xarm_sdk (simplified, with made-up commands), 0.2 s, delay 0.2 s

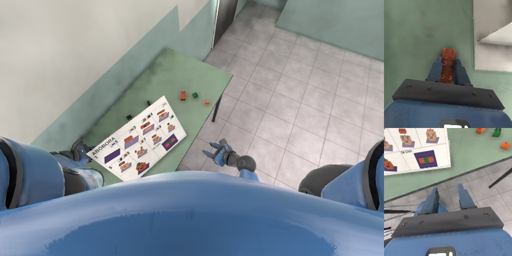R 319 -84 129, 49 58 -65, 76 -65 0, 46. L 338 519 26, 43 -51 -74, -77 -64 0, 31. Base. Camera 90 0 891, 41 0 -91, 0 -100 0
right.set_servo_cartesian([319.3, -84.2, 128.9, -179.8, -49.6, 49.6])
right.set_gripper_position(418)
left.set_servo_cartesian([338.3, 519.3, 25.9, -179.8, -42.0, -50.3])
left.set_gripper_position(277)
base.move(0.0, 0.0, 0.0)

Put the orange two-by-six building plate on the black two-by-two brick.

right.set_servo_cartesian([319.2, -84.3, 129.0, -179.8, -49.6, 49.6])
left.set_servo_cartesian([356.4, 515.7, 92.5, -179.5, -43.9, -44.4])
left.set_gripper_position(0)
base.move(-0.2, -0.1, 0.0)
